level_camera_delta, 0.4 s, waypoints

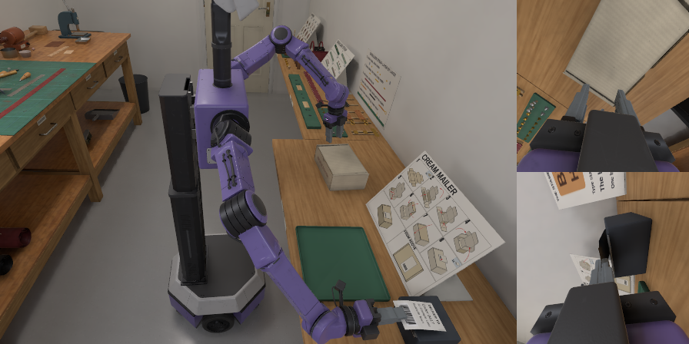R 394 749 421, 99 0 14, 0 100 0, 0. L 371 693 1214, 14 99 1, -84 12 -53, 50. Base. Camera 841, 3 60 80, 100 -5 0

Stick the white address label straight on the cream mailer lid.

R501497501500500500499 L500500500 B500500500
